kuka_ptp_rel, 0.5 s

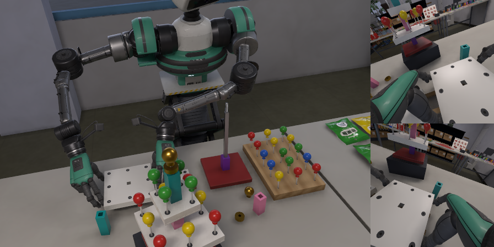R joints 57 84 -66 90 102 -33 7, 529 -433 53, 3 34 -94, 100 -8 0, 96, tips 12 -9 123, 21 101 126, 6 104 126, -10 40 66, -21 39 60. L joints 78 -13 -89 62 33 -65 97, 530 -256 52, 3 -34 -94, -100 -8 0, 96, tips 11 9 123, 21 -103 125, 6 -103 125, -10 -40 66, -22 -39 59. Torso joints 226. Base. Camera 1254 -273 754, -82 15 -56, 21 98 -6

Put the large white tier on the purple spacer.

R: PTP_REL {A1 6.97, A2 5.24, A3 6.47, A4 12.09, A5 -7.31, A6 -11.92, A7 15.43}
R: GRIP(95.5)
R: SET_thumb({thumb_x 3.9, thumb_y 0.1, thumb_z 0.3})
R: SET_index({index_x 2.9, index_y 1.0, index_z -0.4})
L: PTP_REL {A1 11.94, A2 9.80, A3 3.22, A4 16.56, A5 11.39, A6 -8.50, A7 0.10}
L: SET_thumb({thumb_x 3.9, thumb_y 0.2, thumb_z -0.1})
L: SET_index({index_x 2.1, index_y 0.2, index_z 0.5})
SET_torso({t1 1.3})
